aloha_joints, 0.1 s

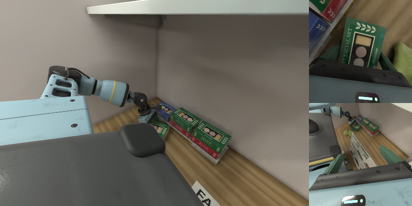R joints 90 72 -1 131 -40 86 4, 247 -234 490, 22 78 -58, 96 -26 1, 110. L joints 99 94 -106 107 -73 45 -57, 369 472 23, 24 -37 -90, -83 -55 1, 105. Torso joints 450. Base. Head 59 37. Camera 132 75 559, 41 69 -60, 86 -51 0
[1.720, 1.646, -1.853, 1.863, -1.276, 0.790, -0.996, 0.96, 1.579, 1.258, -0.025, 2.283, -0.704, 1.504, 0.063, 1.00, 0.450, 0.000, 0.000, 0.000, 1.037, 0.640]

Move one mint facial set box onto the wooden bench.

[1.719, 1.645, -1.854, 1.864, -1.281, 0.787, -0.994, 1.00, 1.580, 1.258, -0.025, 2.283, -0.703, 1.504, 0.063, 1.00, 0.450, 0.000, 0.000, 0.000, 1.037, 0.640]
